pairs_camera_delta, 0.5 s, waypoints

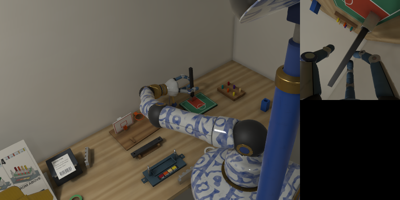R 212 -85 1448, 91 -21 36, -41 -51 76, 42, tips 0 -52 147, 15 9 146, -15 9 146. Base. Camera 1002, -15 -76 -63

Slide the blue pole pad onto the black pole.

position x=-15 y=-1 z=-6 grip=+2 thumb thumb_x=+0 thumb_y=-4 thumb_z=+0 index index_x=+0 index_y=+0 index_z=+0 middle middle_x=+0 middle_y=+0 middle_z=+0
